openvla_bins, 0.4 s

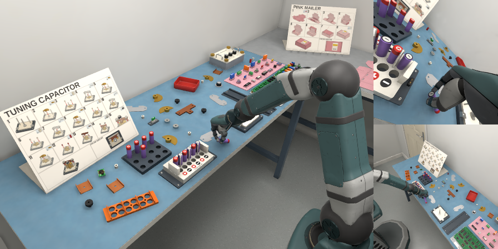R 128 56 1180, 4 76 65, -56 -52 65, 6, tips 15 31 125, 16 61 126, 6 43 71. Base. Camera 797, 3 -80 -60

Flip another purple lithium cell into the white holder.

139 101 115 148 115 88 0 128 128 128 128 128 128 128 128 128 128 128 128
